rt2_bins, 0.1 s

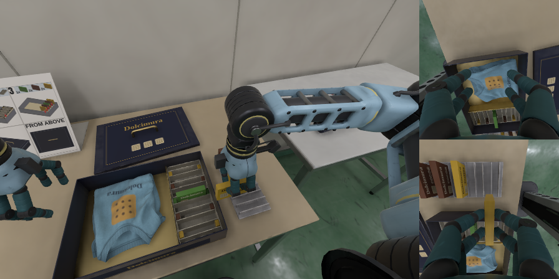R 330 -152 157, 1 -1 -100, -100 0 -1, 10, tips 18 -13 131, 19 14 131, -19 14 131, -19 -13 131. L 403 263 191, 0 0 -100, 99 -17 0, 59, tips 18 38 131, 19 -38 131, -19 -38 131, -19 38 131. Base. Head -17 46. Camera 130 -24 554, 66 -21 -72, -30 -95 0

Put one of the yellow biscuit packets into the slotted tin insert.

0 123 139 128 128 128 128 255 128 128 128 128 128 128 128 128 128 128 128 128 128 128 128 128 128 128 119 128 128 128 128 128 128 128 128 128 128 128 128 128 128 128 128 128
